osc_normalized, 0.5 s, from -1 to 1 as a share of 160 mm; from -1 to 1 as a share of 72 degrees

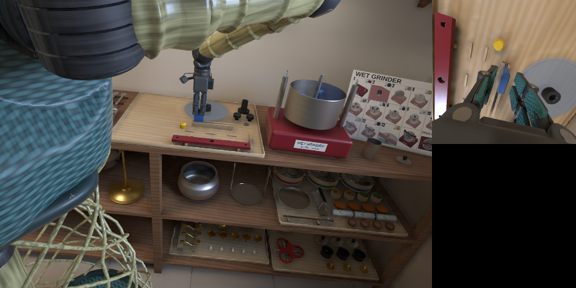R 674 94 88, 0 0 -100, 80 60 0, 36. Base. Camera -118 -574 581, 69 49 -54, 63 -77 10

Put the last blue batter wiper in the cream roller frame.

[0.000, -0.001, -0.051, 0.000, 0.000, 0.000, 0.35, 0.000, 0.000, 0.000]
